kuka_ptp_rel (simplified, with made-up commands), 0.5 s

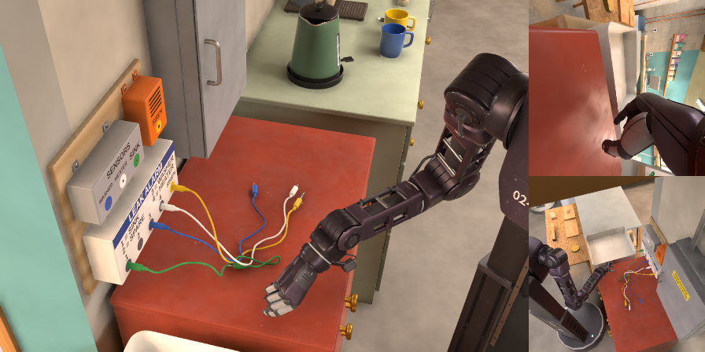R joints -27 12 17 112 22 -34 -62, 356 -329 27, 40 -57 -72, 82 57 0, 17, tips 13 19 104, 12 61 105, 5 37 62, -8 34 56, -18 33 49. Torso joints 887. Base. Camera 840 211 991, -49 -57 -66, -76 65 0

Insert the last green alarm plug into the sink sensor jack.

PTP_REL {A1 1.66, A2 -2.44, A3 2.64, A4 6.89, A5 -8.59, A6 -8.15, A7 7.27}
GRIP(16.5)
SET_torso({t1 1.3})
